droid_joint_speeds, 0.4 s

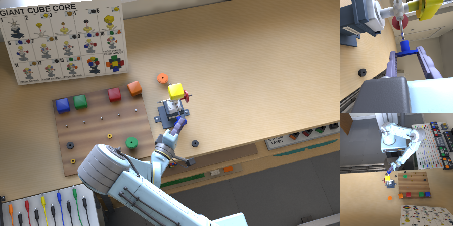R joints -45 67 -24 130 -129 85 84, 504 0 131, 69 -72 1, 1 2 100, 40. Torso joints 552. Base. Camera 82 234 1336, 36 -16 -92, -28 -96 6

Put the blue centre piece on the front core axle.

[0.04, 0.01, -0.03, -0.06, -0.02, -0.03, -0.02, 0.60, 0.000, 0.000, 0.000, 0.000]
